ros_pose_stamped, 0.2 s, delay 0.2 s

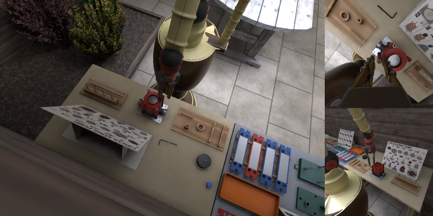R 390 21 959, 0 0 -100, 71 -71 0, 26. Base. Camera 827 124 1756, -41 -9 -91, -39 92 8
pose: {position: {x: 0.3901, y: 0.0206, z: 0.9587}, orientation: {x: 0.924, y: 0.383, z: 0.002, w: 0.001}}
gripper: {position: 0.0261}
base: {forward: 0.0000, left: 0.0000, turn_left: 0.000}

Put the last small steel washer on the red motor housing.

pose: {position: {x: 0.3907, y: 0.0148, z: 0.9712}, orientation: {x: 0.934, y: 0.358, z: 0.002, w: 0.001}}
gripper: {position: 0.0260}
